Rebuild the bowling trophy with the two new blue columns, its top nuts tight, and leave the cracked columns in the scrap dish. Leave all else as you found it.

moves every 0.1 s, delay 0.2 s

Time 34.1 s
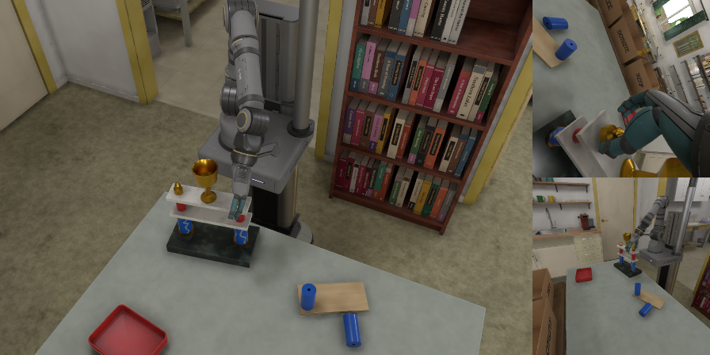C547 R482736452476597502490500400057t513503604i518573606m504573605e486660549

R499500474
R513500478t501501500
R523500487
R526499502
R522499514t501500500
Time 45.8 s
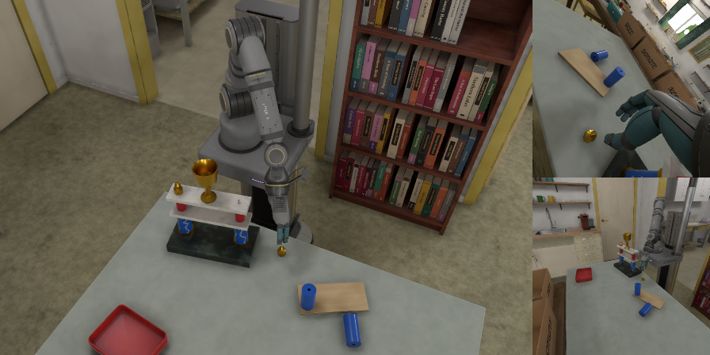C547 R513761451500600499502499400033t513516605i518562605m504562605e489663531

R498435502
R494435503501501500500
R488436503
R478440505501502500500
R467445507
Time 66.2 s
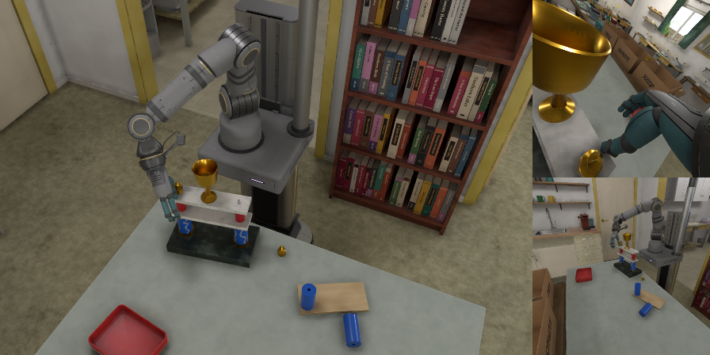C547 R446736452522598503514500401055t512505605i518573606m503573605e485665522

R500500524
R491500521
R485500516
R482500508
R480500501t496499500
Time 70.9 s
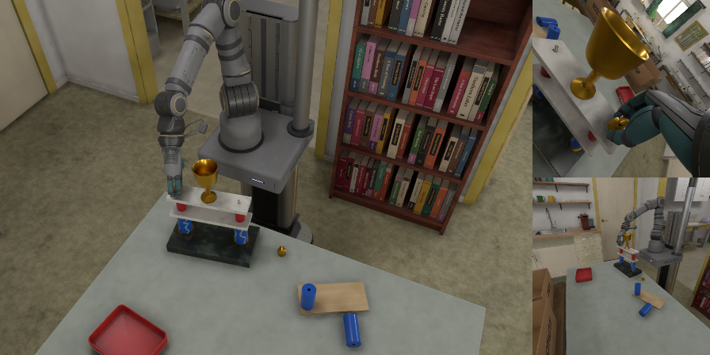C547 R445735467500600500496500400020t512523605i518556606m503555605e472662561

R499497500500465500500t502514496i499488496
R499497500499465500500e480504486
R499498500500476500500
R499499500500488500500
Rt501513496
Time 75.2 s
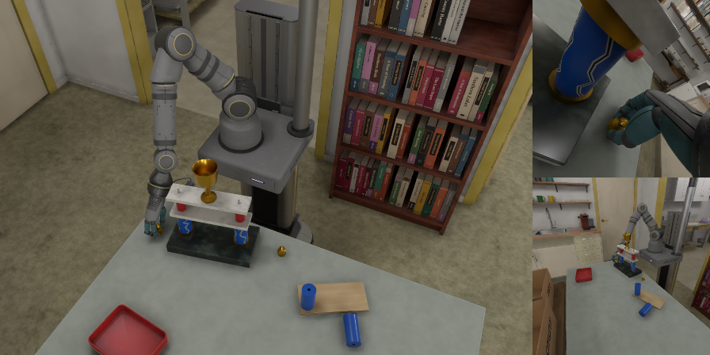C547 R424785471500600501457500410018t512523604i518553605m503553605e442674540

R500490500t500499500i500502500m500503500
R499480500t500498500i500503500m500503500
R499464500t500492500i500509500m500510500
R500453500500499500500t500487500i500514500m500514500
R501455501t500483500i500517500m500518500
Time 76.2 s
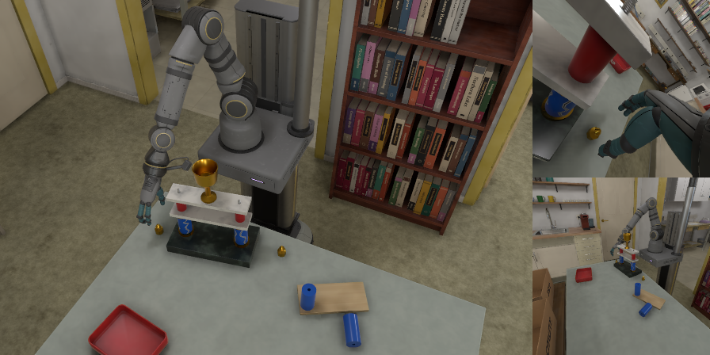C547 R424764472500600500458500409069t512498605i518580606m503579606e463663544

R503458505
R502468504
R501482503
hold
R499498500
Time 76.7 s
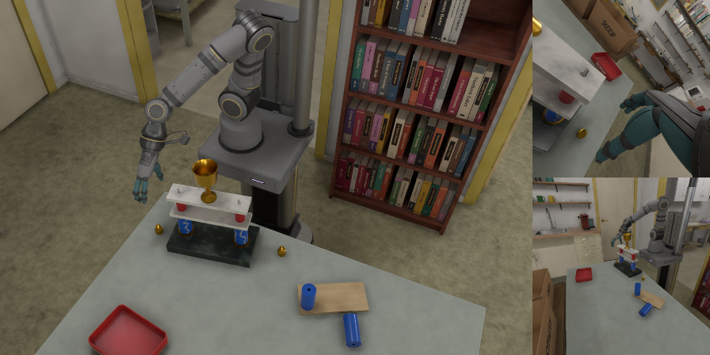C547 R425744475499600500458500409076t512494605i518583605m503584605e495663534

hold
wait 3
R499501500
hold
hold
hold
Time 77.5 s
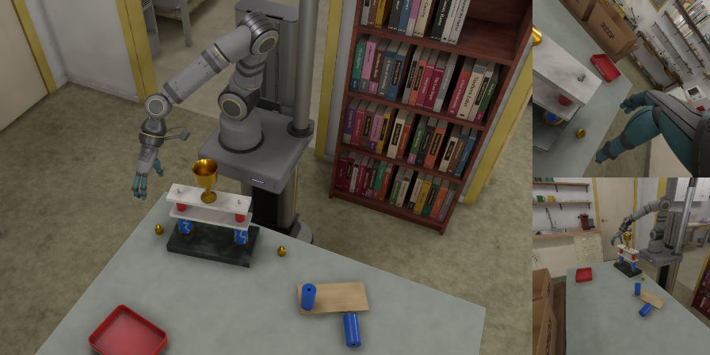C547 R425742476500600500458500409076t512494605i518583605m503584605e497663534

R499492500
R501483499
R506471497500499500500
R514463494500498500500
R525459490500496500500
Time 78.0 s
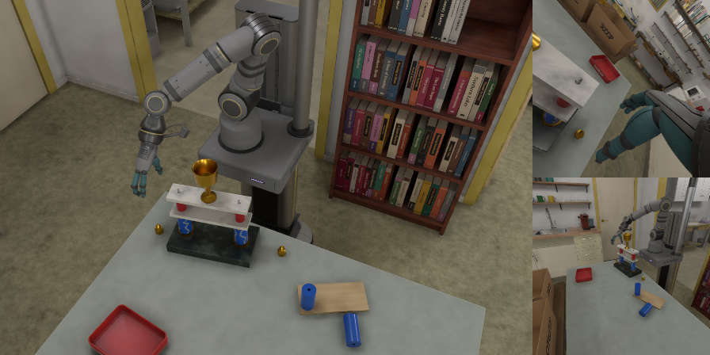C547 R425739476500600500458500409076t512494605i518583605m503584605e498664533

R536460487500495499500
R544464485500494499500
R547466484500493499500
R548468483500493500500
R547468483500493500500
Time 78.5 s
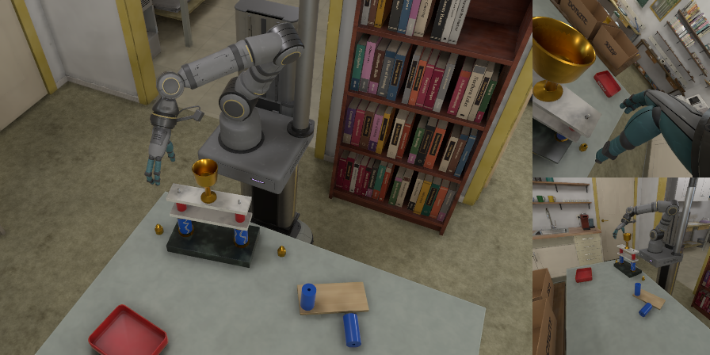C547 R439722471500600500464500407077t512494605i518583605m503584605e513670532

R546470483500493499500
R542472485500494499500
R534479488500495499500e513512500
R524488491500496499500e511511497
R513503494
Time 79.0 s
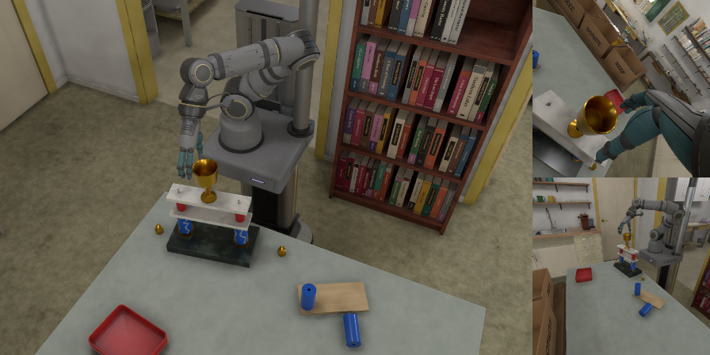C547 R460709464500600500474500404077t512494605i518583605m503584605e524677535

R505515497
R501521499
R499521500
R499514500
hold
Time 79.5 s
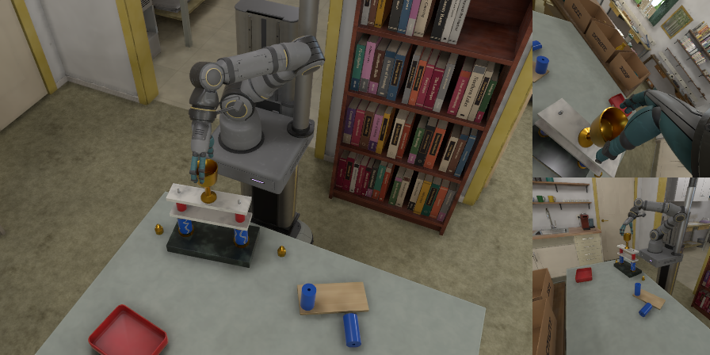C547 R465712462500600500476500403076t512494605i518583605m503584605e528681535

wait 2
Rt500502500i500496500m501498500
Rt500504500i500494500m501496500
Ri500494500m500496500
Rt500503500i500494500m500495500
Rt500503500i500494500m500495500
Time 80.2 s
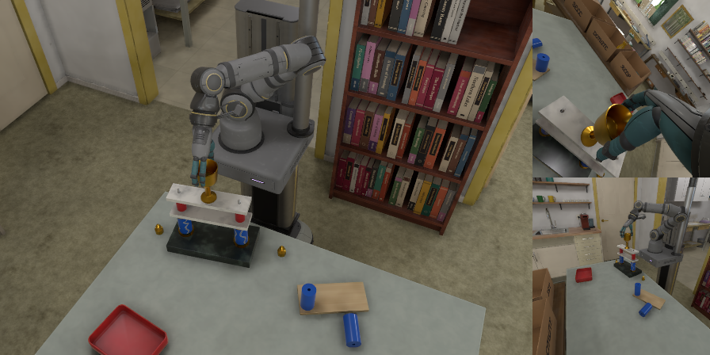C547 R465715462500600500476500403072t512497605i518580605m504582605e529681535

Rt500503500i500494500m500495500
Rt500503500i500494500m500495500
Rt500503500i500499500m500495500
Rt500503500m500495500
Rm500495500
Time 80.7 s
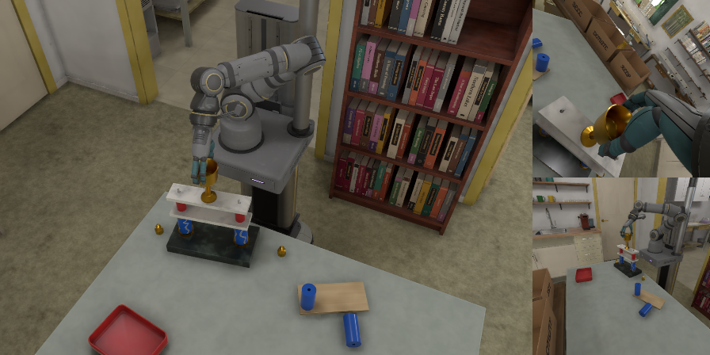C547 R465715462500600500476500403059t512501605i518572605m503575605e529681535

Rt500503500m500495500
Rt500505500i500495500m500498499
Rt501522499i499485499m500493499
Rt503536493i499476496m500488497
R498498500t503540491i499474495m500485497
R498492500t503540489i499472494m500484496
R498485500m500483496
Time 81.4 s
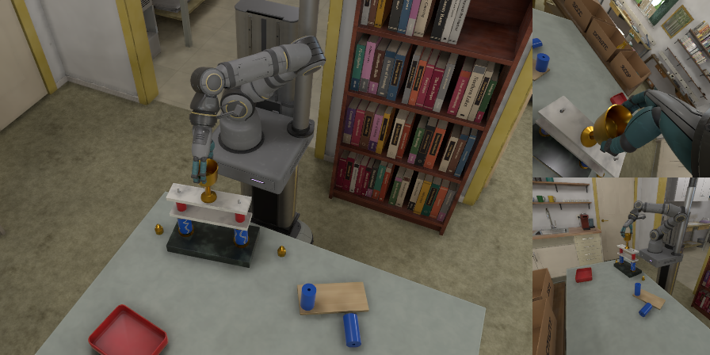C547 R465715462500600500476500403051t513507605i518570605m503571605e529681535

R499477500
R498474499i500472493
R497473496
R494479491
R490493484
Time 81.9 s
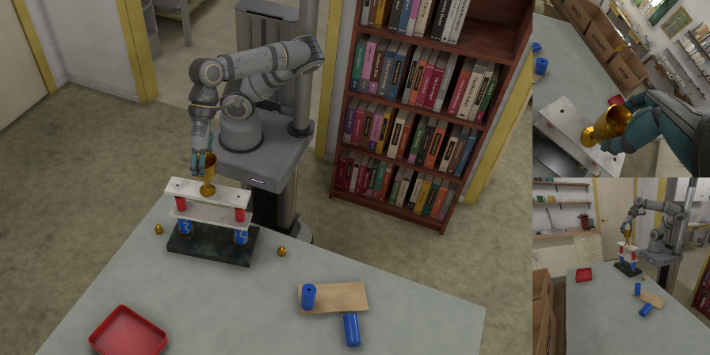C547 R465707461500600500476500403051t513507605i518570605m503570605e527680535

R486509476
R481523468
R478533462
R477540460499501500500
R478543461
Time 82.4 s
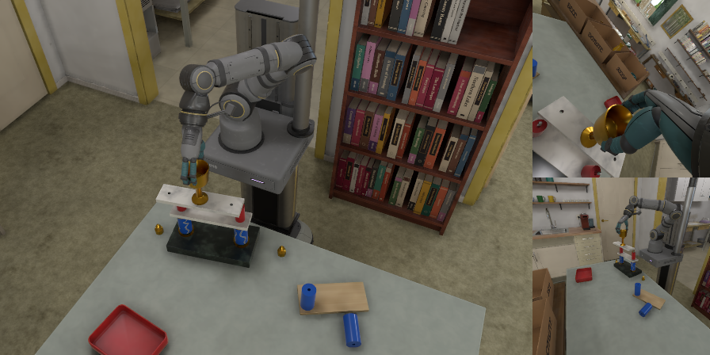C547 R460709452500600501476501403051t512507605i518570605m503570605e522677529

R480547465e482505469
R483550470
R486555476500501501500
R489558482
R493559489e493512479
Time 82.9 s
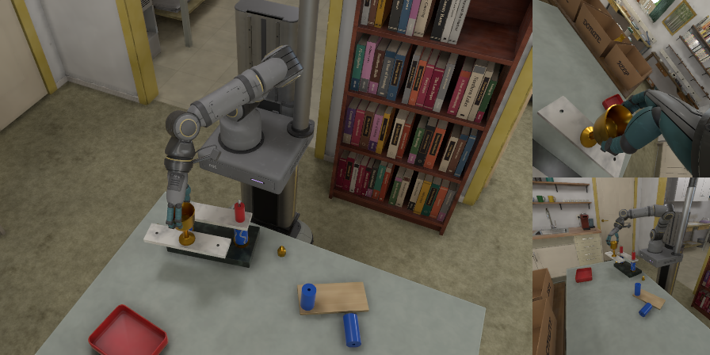C547 R451730436501600500476501403051t512507605i518570605m503570605e512677517

R495558495e495512482
R497549499e496511485
R498538501e497508489
R499525501
R500517501
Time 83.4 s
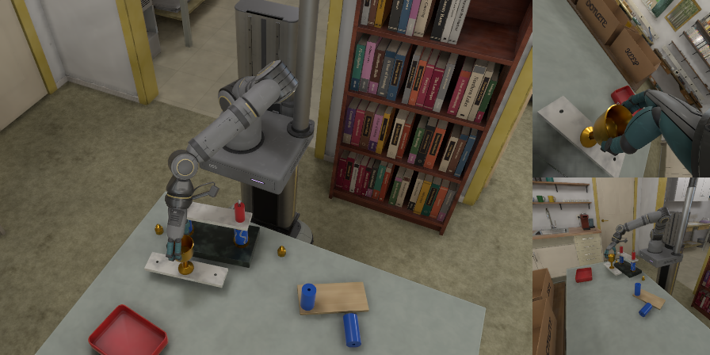C547 R449754432500600501475501403051t512507605i518570605m503570605e508682507

R500509501
hold
hold
hold
hold
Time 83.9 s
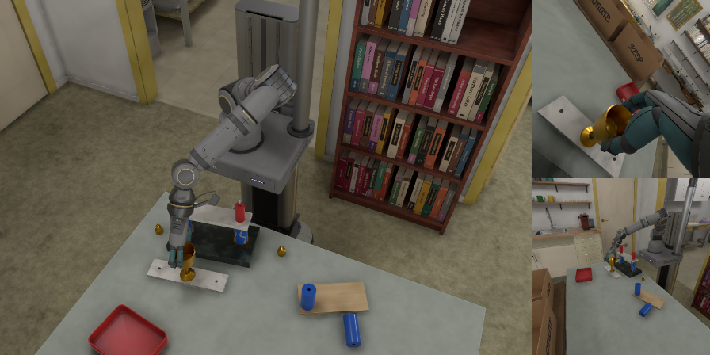C547 R449761432500600501475500403051t513507605i518570605m503570605e508683505

hold
hold
R499497500
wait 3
R500500501t502531494i499479496m501488498
Rt500511500i500493500m500496500
Rt500499500i500501500m500501500
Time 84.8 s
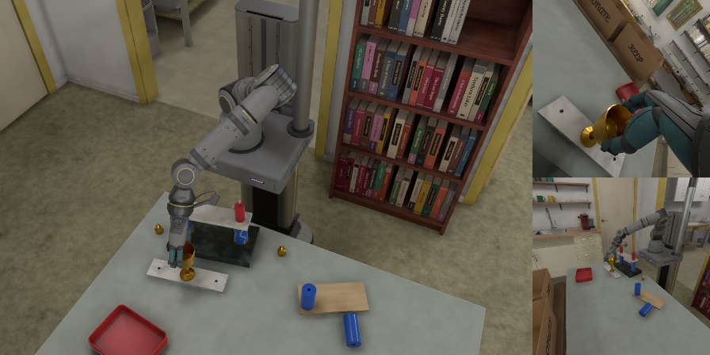C547 R449761432500600501475501403051t513507605i518570605m503570605e508683505

Rt500499500i500501500
R499499500t500499500i500502500m500502500
Rt500499500i500502500m500502500
Rt500495500i500505500m500505500
Rt500490499i500510500m500510500
Ri500510500m500511500
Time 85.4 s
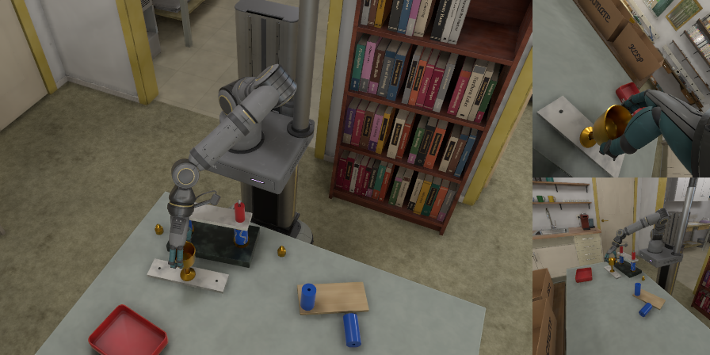C547 R449761432500600501475500403057t512503605i518572605m503573606e508683505

Rt500495500m500507500
hold
hold
hold
Rt501501500
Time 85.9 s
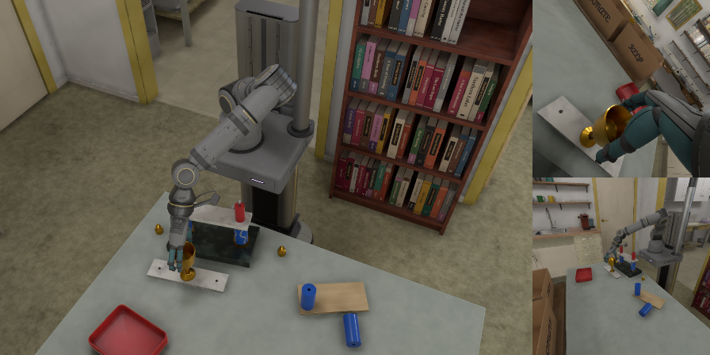C547 R449761432500600501475500403077t512494604i518584605m503584606e508683505

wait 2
Re494493503
R499500501e482482509
Re470474513
Re465474515
Re465477515
Re467482514
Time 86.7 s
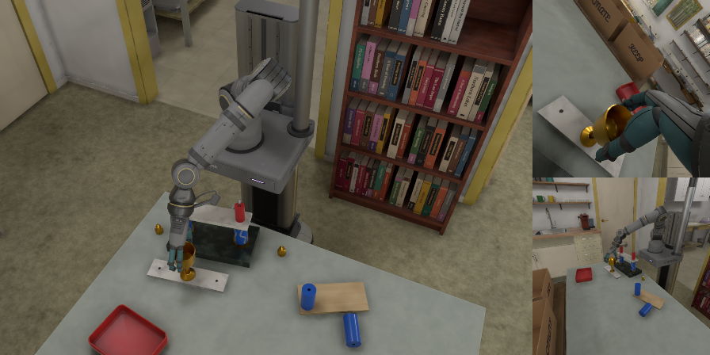C547 R449761433500600501475501403076t513495604i518584605m503584606e503678507

Re470486512
Re473489511
Re479492508
R499499499
hold
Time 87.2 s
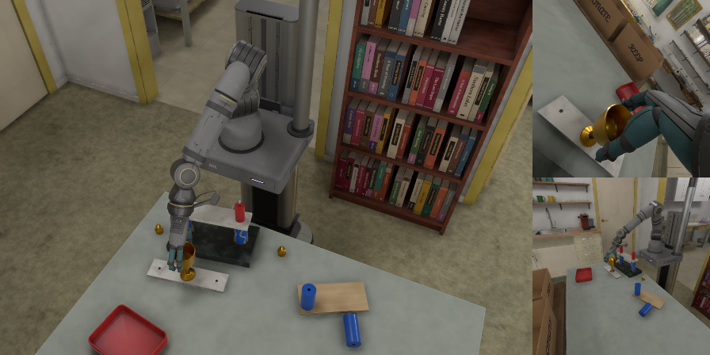C547 R449761433500600501475501403076t513495604i518584605m503584606e488671513

R500499500
hold
hold
R499492500t500501500i499499500
R500482500t500507500i499493500m500494500
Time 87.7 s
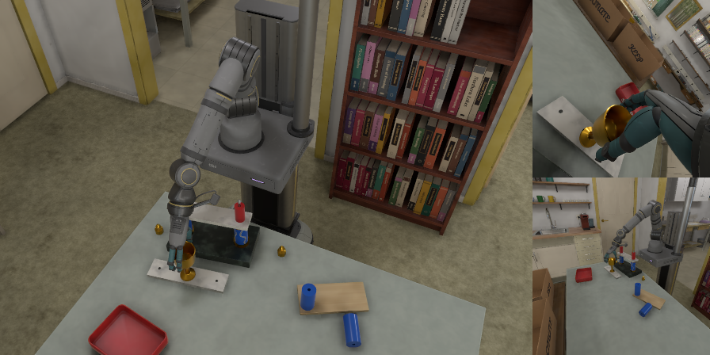C547 R449761432500600501475500403076t513495604i518584605m503584606e486669514

R501467501t500512500i500488500m500489500
R505456504t500512500i500489500m500489500
R514451510t500511500i500489500m500489500
R524454517t500504500i500498500m500498499
R529466521t501517498i500489499m500494499
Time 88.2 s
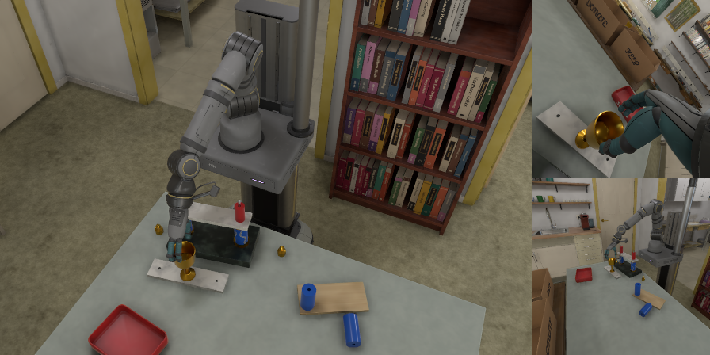C547 R450751433500600500475500403056t513505605i518573605m503575606e488667519

R529477521t500503500i500497500m500496500
R528485521501499499500t500512498i500491499m500494499e462491542
R533485523t499495500i500502500m500498500e447496543
R539481526500499500500e447501543
R541475528
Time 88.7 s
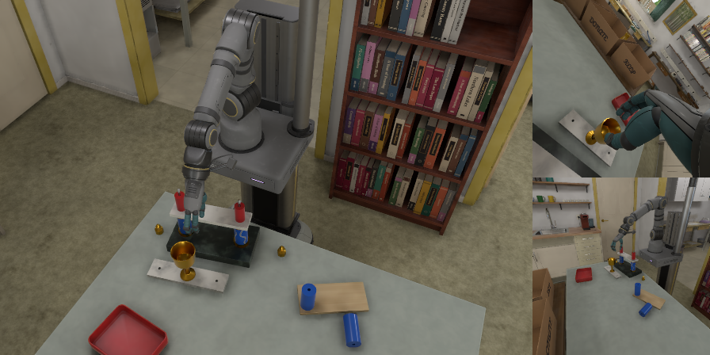C547 R462736441500600501475501403035t513517604i518564605m503566605e484661537

R542474529
R537483526
R530495521500499500500
R520511514
R511524508
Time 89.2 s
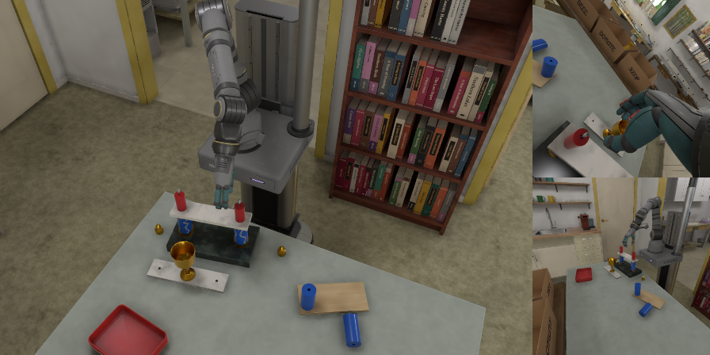C547 R479728453500600500476500403040t512513604i518566605m503566605e467662554

R505534503
R501538501
R500534500
R499528500
R499517500
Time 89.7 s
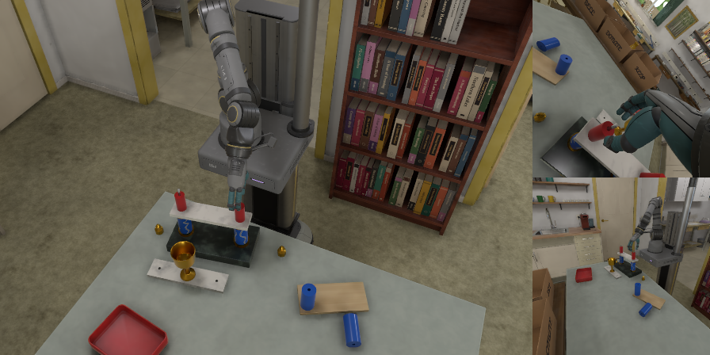C547 R485738457500600500477500403041t512513604i518566605m503566605e470661553

R499508500
hold
hold
Rt500501500i500499500m500499500
Rt500505500i500495500m500495500
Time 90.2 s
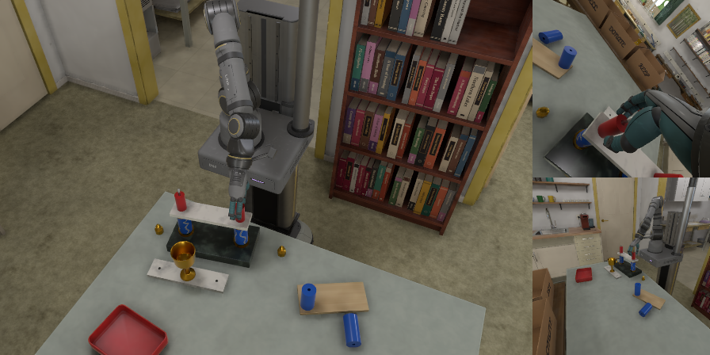C547 R485745457500600500477500403040t512513604i518566605m503566605e473661550

hold
Ri500495500m500495500
Rt500504500i500496500m500495500
Ri500496500m500496500
Rt500503500i500496500m500495500
Rt500503500i500496500m500495500
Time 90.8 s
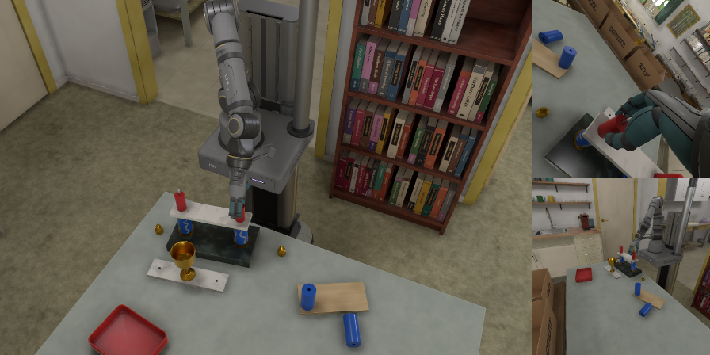C547 R485745457500600500477500403028t513518604i518559605m503559605e473661550

Rt500503500i500496500
Rt500503500i500495500m500495500
Rt500501500i500499500m500499500
Rt500506499i500497499m500498499
Rt501511497i500494497m500497498
Rt501513496i500492497m500496498
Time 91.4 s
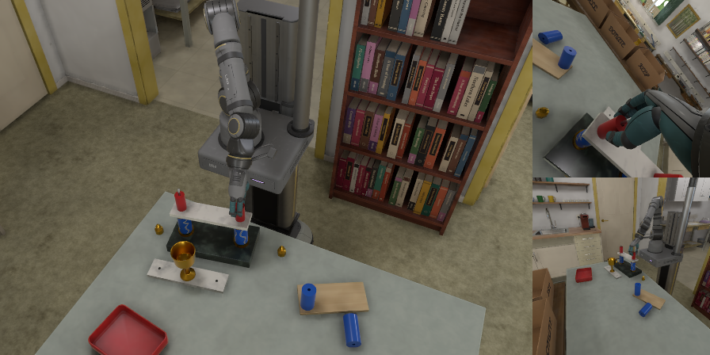C547 R485745457500600500477500403022t513520604i518555606m503554606e473661550

Rt501509498i500495499
R499494500i499495499
R499485500
R499473500
R499464500e482504512
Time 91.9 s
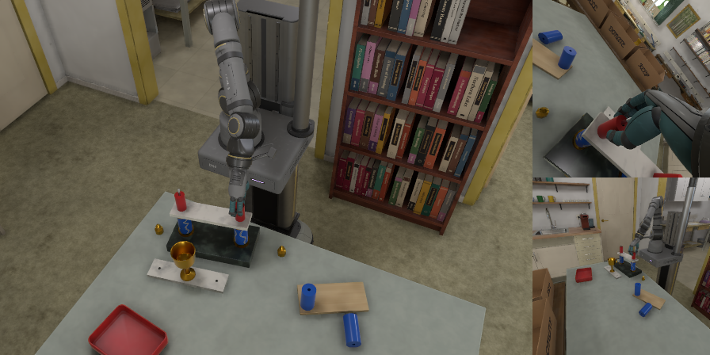C547 R485744457500600500477500403020t513522604i518554605m503554605e473661551

R499458500e481505512
R499457500
R500459499t500509498i500494498m501496499
R502463498t500511498i500493498m501495499
R505475495500498500500t500508498i500494499m501496499
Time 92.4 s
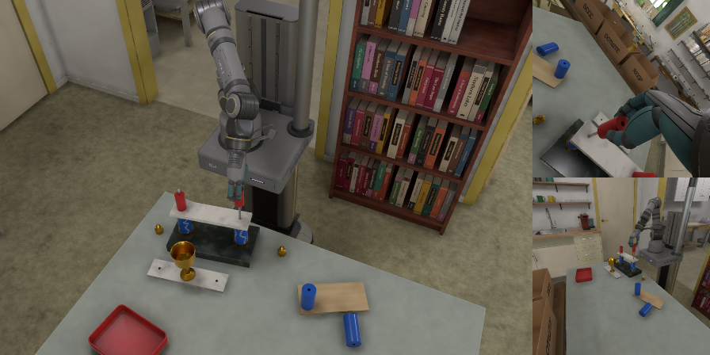C547 R485728457500600500477500403020t513522604i517554605m503554605e466662556

R507492492i500495499
R512514487500496500500
R516533484500495500500t500509498
R519547482500494500500
R520554481500494500500
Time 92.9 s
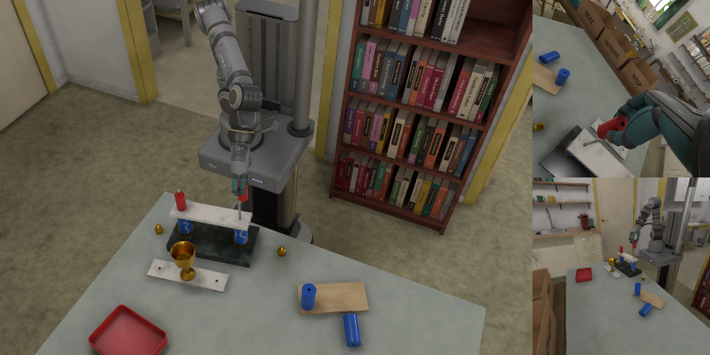C547 R489723454500600500480500402020t513521604i518554605m504554605e467662555

R521556480500494500500t501511497i499494498m500495498
R522557480500494500500t501513497i499493498
R522557479500493500500
R521557479499493499500
R520557480499494499500
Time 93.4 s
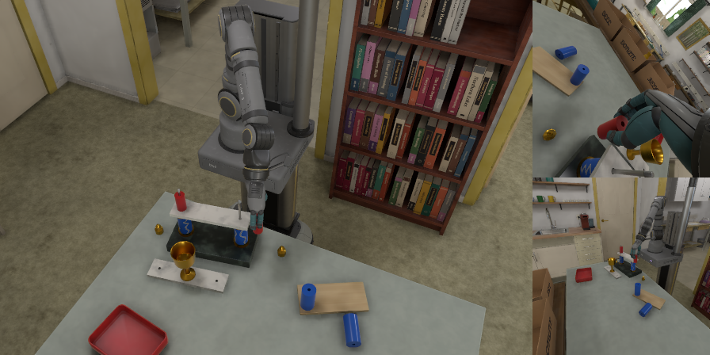C547 R498747445499600501489501401019t512522604i518553605m504554605e483660540

R520556480499494499500
R517550484500495499500
R512541489
R506530495
R502521498499499500500t501512497
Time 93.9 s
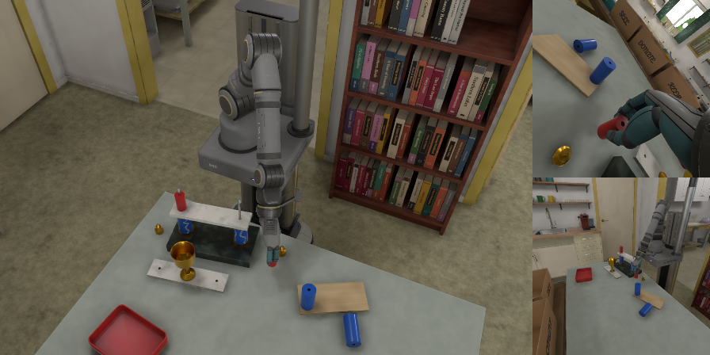C547 R507771437500600501498501400019t512522604i518554605m504554605e499668521

R500512499t501508498i500495498m500496498
R499505500
hold
Ri500495499m500496499
hold
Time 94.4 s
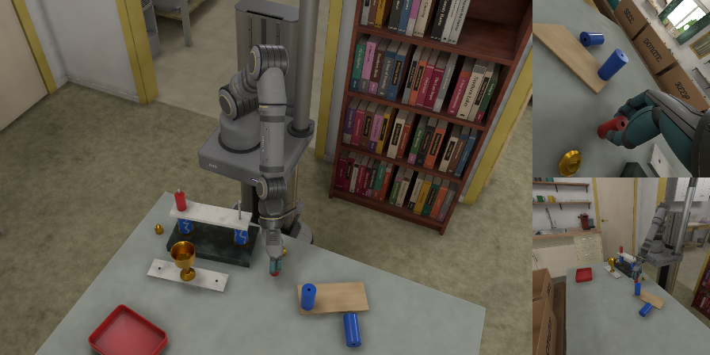C547 R508778436500600500499500400019t513522604i518553605m503554605e503673515

R499500500i500496499m500497499
Rt500504499i500498499m500498499
R499501500t500499500i500500499m500500499
R499500500i500501500m500501500
R499499500t500498500i500502500m500502500
R499493500t500498500i500503500m500503500
R499485500t500496500i500504500m500504500
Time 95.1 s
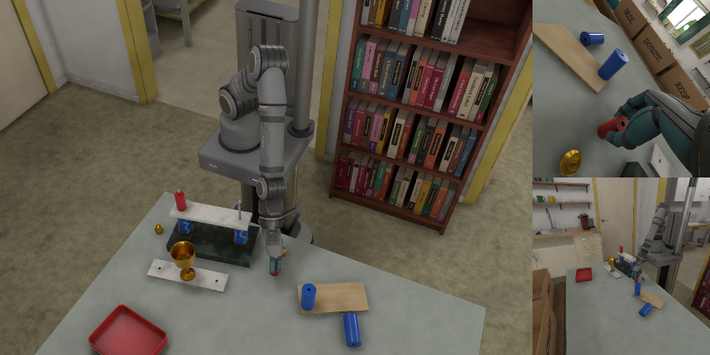C547 R508778436500600500499500400022t513520604i518555605m503555605e503673515

R497471500t500493500i500509500m500509500
R494458500m500508500
R484451501t500496500i499506500m500506500
R472451501
R458458502
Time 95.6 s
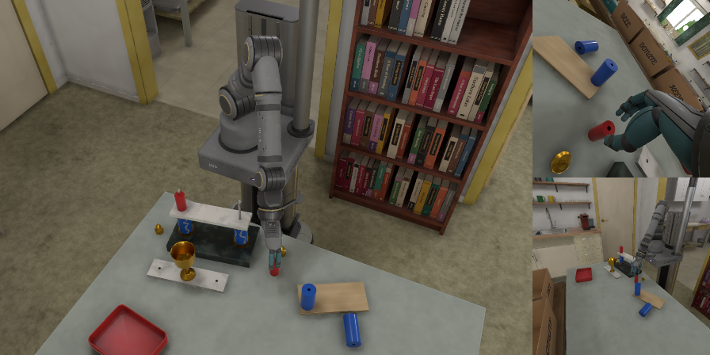C547 R507767436500600500500500400038t512513604i518564605m503564605e500669519

R449465502501499500500
R444470504
R443472506
R444472510500499500500
R445472515
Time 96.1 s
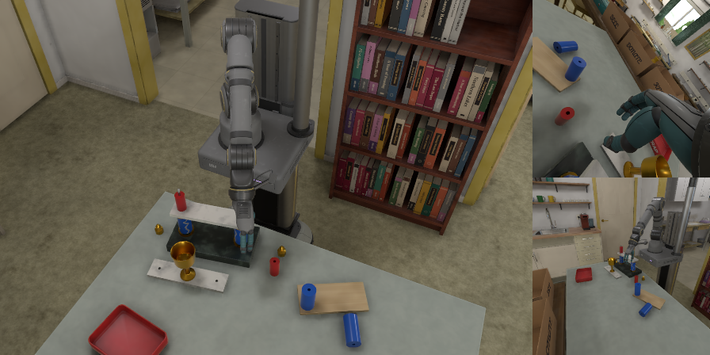C547 R488751437500600500500500400040t512513604i517565605m503565605e485663529

R447471522500499500500
R450472528500499500500
R454472533
R458473537
R461473539501499500500
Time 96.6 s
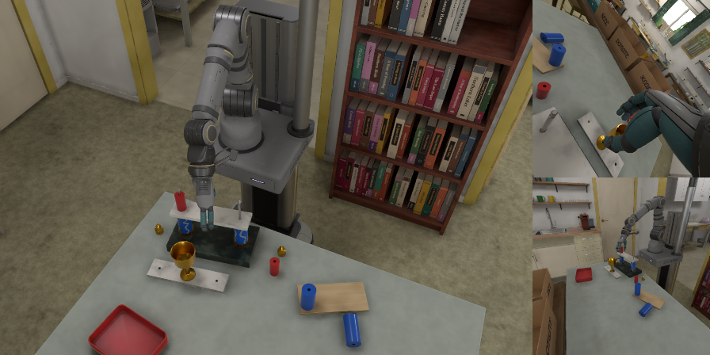C547 R465738446500600500501500400040t512512604i517565605m503565605e480661540

R463475540
R468483535e499502526
R474493528
R483509518
R489523511
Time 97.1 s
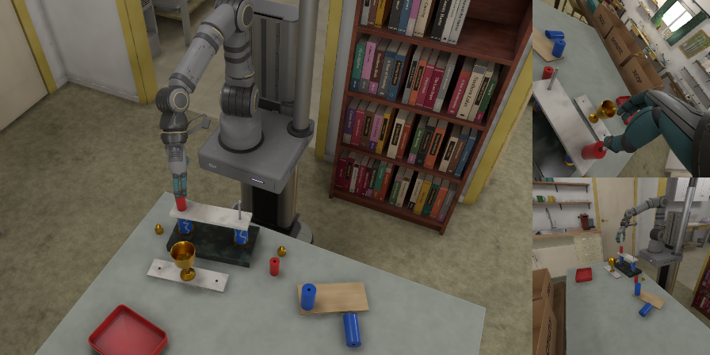C547 R449728463500600500502500400040t512512604i517565605m503565605e481660554

R495534505
R497538501
R499535500
R499528499
R500518500
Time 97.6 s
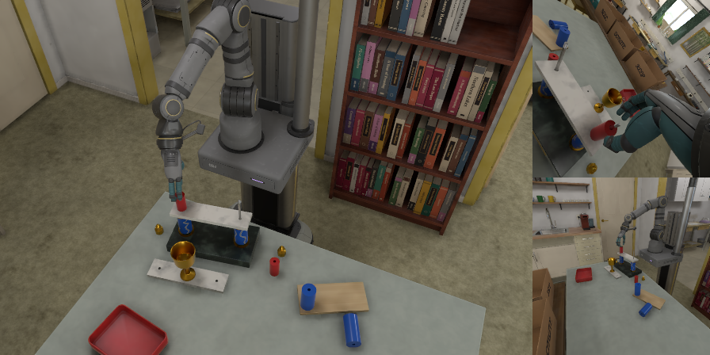C547 R445739467500600500502500400040t512512604i517565605m503565605e479660554

R499509500
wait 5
R500500499
hold
hold
R499500499
hold
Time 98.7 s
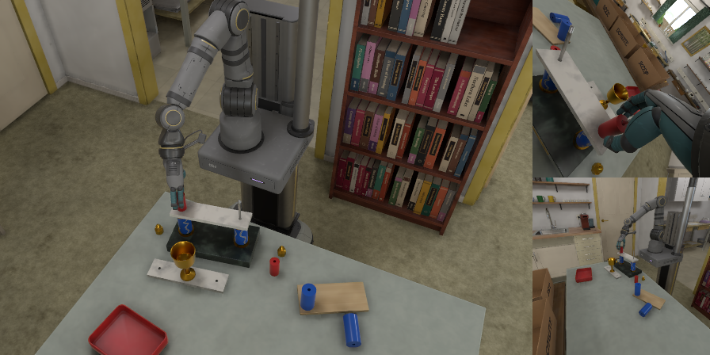C547 R445745467500600500502500400040t512512604i517565605m503565605e478660550

hold
Rt500502500m500499500
Rt500505500i500496500m500495500
Rt500505500
Rt500505500m500495500
Rt500504500i500496500m500495500
Rt500504500m500496500
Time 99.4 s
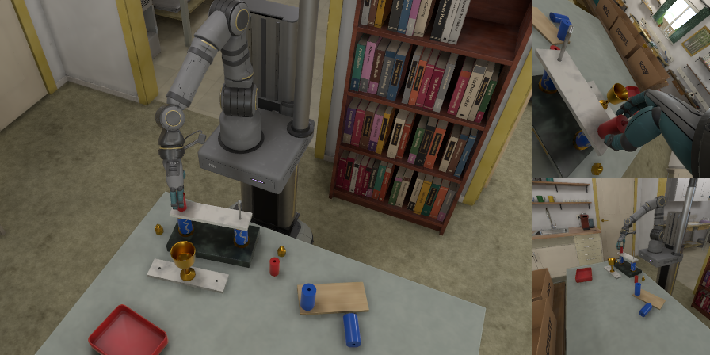C547 R445745466500600500502500400034t512516604i517562605m503562605e478660550

Ri500497500m500495500
Rt500503500i500497500m500495500
Rt500504500i500497500
Rt500499500i500497500m501500500
Ri500497501
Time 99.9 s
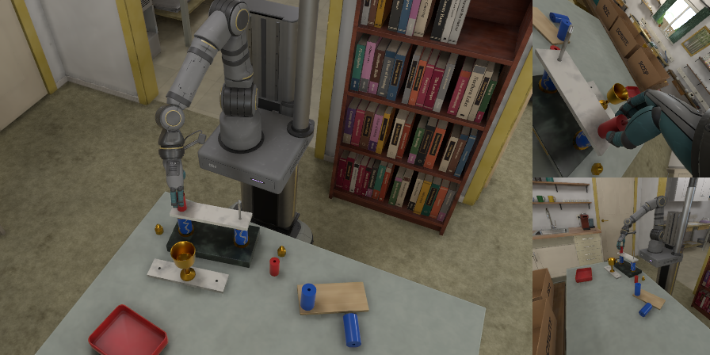C547 R445745466500600500502500400024t513520604i517558605m503555605e478660550

Ri500497501m500501500
Ri500496500
Rt500503500i500498500m500499500
Rt501509498i500496498m500497499
Rt501514497i500493497m500496498
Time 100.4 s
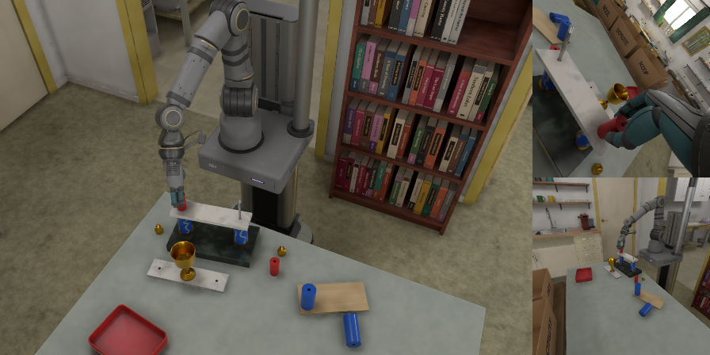C547 R445745466500600500502500400023t512519604i517554606m503555605e478660550

Rt501514496i500492497m500496498
R499493500i500491497m500496499
R499485500
R499473500t502512497
R500465500
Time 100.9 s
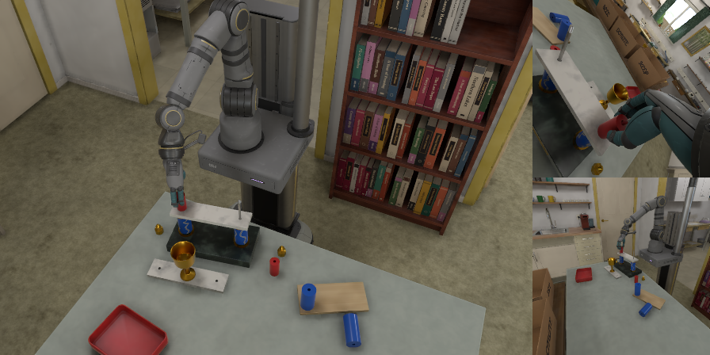C547 R445745466500600500502500400019t512522604i518554605m503554605e478660550

R500459500
R500458500
R498459499
R497462498
R492473494500502500500
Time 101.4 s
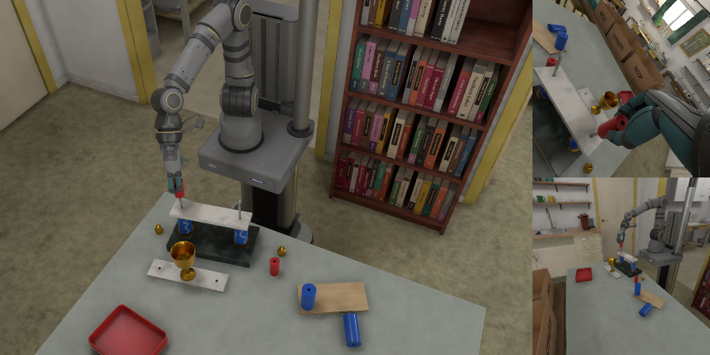C547 R445730466500600500502500400019t513522604i518554605m503553605e480661557

R488487490500504500500
R482508485500506500500
R477525481500507500500
R473539478500509500500
R470546475500510500500
